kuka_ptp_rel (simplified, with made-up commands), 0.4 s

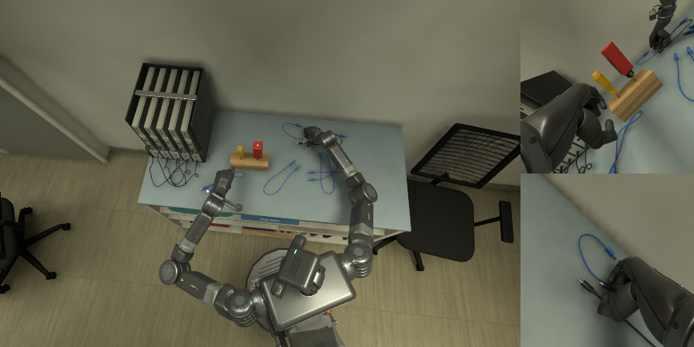R joints 66 39 -44 63 49 -61 26, 693 -351 -1, 3 14 -99, 98 -18 0, 12, tips 17 28 106, 17 66 108, 7 44 75, -10 40 66, -21 39 60. L joints 66 45 -53 111 49 -53 21, 581 107 132, 38 -19 -91, -71 57 -42, 12, tips 17 -28 107, 18 -66 108, 7 -44 74, -10 -40 66, -22 -40 59. Torso joints 195. Base. Camera 120 141 1354, 33 -13 -93, -35 -94 1

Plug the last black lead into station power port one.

R: PTP_REL {A1 -0.23, A2 -0.10, A3 -0.01, A4 -0.30, A5 -0.03, A6 0.40, A7 -0.14}
R: GRIP(5.6)
R: SET_thumb({thumb_x 0.2, thumb_y 4.2, thumb_z 0.2})
R: SET_index({index_x 0.6, index_y -3.9, index_z 0.1})
L: GRIP(17.4)
L: SET_thumb({thumb_x -1.0, thumb_y 3.9, thumb_z 0.0})
L: SET_index({index_x -1.1, index_y -4.4, index_z 0.1})
